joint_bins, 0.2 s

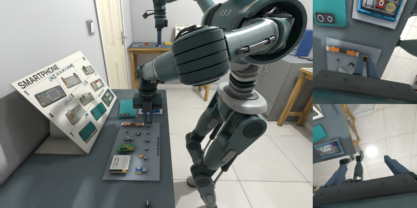R joints -22 124 30 121 119 -78 44, 360 -289 1131, 0 0 -100, 0 -100 0, 110. L joints 87 45 -113 112 -102 68 -20, 395 185 888, 0 0 -100, -100 -1 0, 11. Torso joints 456. Base. Camera 347 716 1280, 3 -86 -50, -100 -3 0

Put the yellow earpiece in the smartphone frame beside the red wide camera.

128 128 128 128 128 128 128 255 132 127 133 132 133 135 143 20 128 128 128 128
